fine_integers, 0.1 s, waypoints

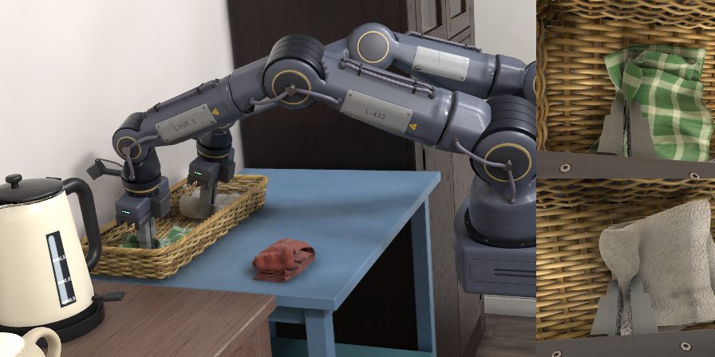R 693 26 819, 31 -17 -94, -5 -99 16, 8. L 696 259 819, 19 -22 -96, -3 -97 22, 3. Base. Camera -159 1558 1337, 41 -88 -26, -91 -39 -10
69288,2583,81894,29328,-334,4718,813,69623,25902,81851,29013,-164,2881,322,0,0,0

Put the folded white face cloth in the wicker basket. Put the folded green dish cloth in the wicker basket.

69316,2259,82109,30985,-42,4943,3813,69623,25644,82035,30753,57,2993,2822,11,72,1
